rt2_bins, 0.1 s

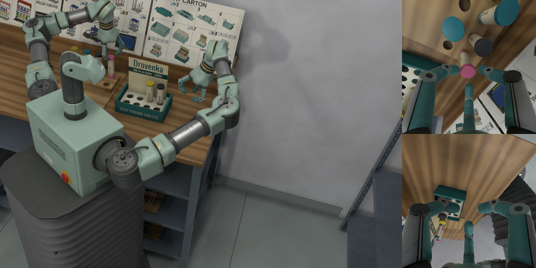R 535 -6 190, -17 30 -94, -96 -26 9, 37, tips 0 -27 132, 23 13 133, -23 13 133. L 489 453 165, 14 8 -99, 0 100 8, 42, tips 0 29 146, 25 -15 146, -25 -14 146. Base. Camera -488 -899 1232, 58 46 -68, 69 -72 11

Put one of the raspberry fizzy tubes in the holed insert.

0 128 128 128 128 128 128 187 128 128 128 128 128 128 128 128 128 128 128 125 128 128 128 193 128 126 128 127 129 128 129 128 128 128 128 128
